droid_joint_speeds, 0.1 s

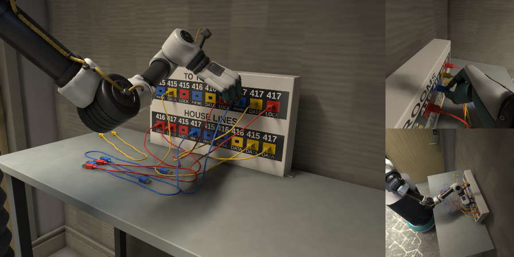R joints 25 36 82 -14 -92 115, 481 -611 1064, 49 -28 -82, -46 -89 3, 0, tips 13 40 124, 16 56 126, 6 44 68, -10 41 60, -22 40 54. Torso joints 438. Base. Camera -435 -650 1219, 95 16 -26, 18 -98 3

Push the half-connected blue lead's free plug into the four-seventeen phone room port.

[0.13, -0.09, -0.20, -0.13, 0.09, -0.04, 1.00, 0.000, 0.000, 0.000, 0.000, 0.000, 0.000, 0.000, 0.000, 0.000, 0.000, 0.000, 0.000, 0.000, 0.000, 0.000, 0.000, -0.002, 0.000, -0.01]
